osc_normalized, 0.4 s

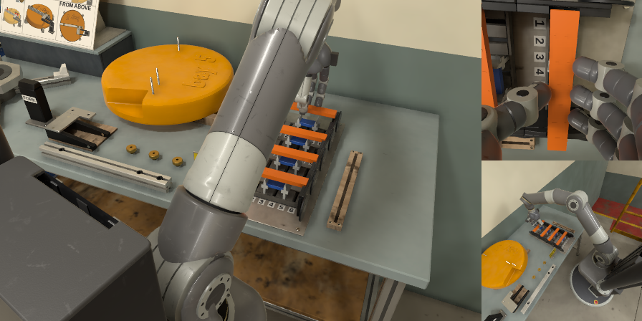R 696 151 102, -1 1 -100, 97 26 0, 18, tips 0 -23 176, 30 19 178, 0 19 178, -30 19 178. Base. Camera -173 -279 672, 62 47 -63, 60 -80 0

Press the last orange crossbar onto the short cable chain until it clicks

[-0.002, 0.013, -0.022, 0.036, 0.002, -0.002, 0.96, 0.000, 0.036, -0.020, 0.000, -0.016, -0.008, 0.000, -0.022, -0.008, 0.000, -0.022, -0.008, 0.000, 0.000, 0.000]
